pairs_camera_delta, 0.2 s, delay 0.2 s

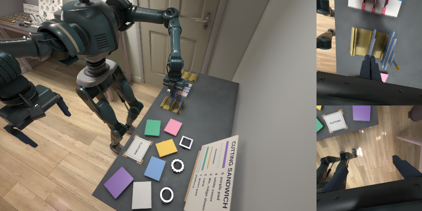R -326 65 452, 0 67 75, -43 67 -60, 110. L 85 -61 872, 0 67 74, 89 34 -31, 1. Base. Camera 1513, 0 -67 -75

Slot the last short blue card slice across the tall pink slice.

R: position x=+0 y=+0 z=+0 | L: position x=+8 y=-37 z=+3 rotation rx=-0.1 ry=+11.7 rz=+13.0 grip=-1
